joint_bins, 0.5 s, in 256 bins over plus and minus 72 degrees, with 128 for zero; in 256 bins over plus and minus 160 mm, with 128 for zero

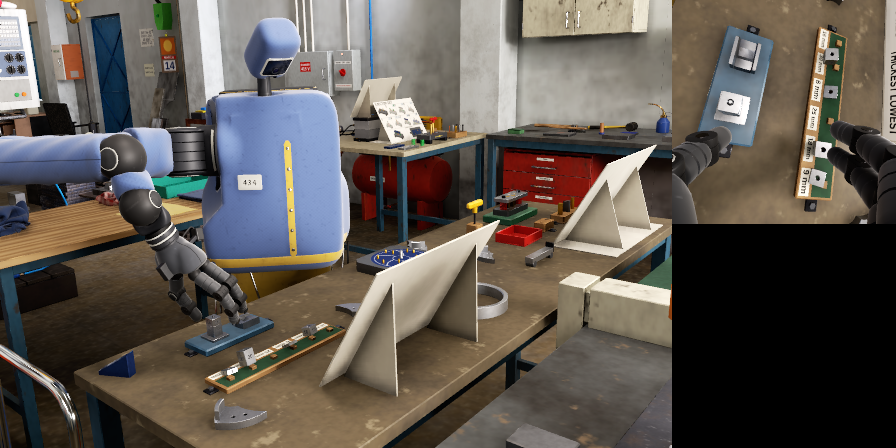R joints 98 47 -91 118 -70 24 111, 635 -97 965, -16 43 -89, 60 76 26, 104, tips 0 -67 177, 15 58 178, -15 59 178. Torso joints 608. Base. Camera 1875 112 1460, -97 3 -25, 4 100 -4

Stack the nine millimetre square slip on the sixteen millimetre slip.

136 116 120 124 127 103 149 110 128 139 128 128 112 113 128 113 114 127 128 128 128
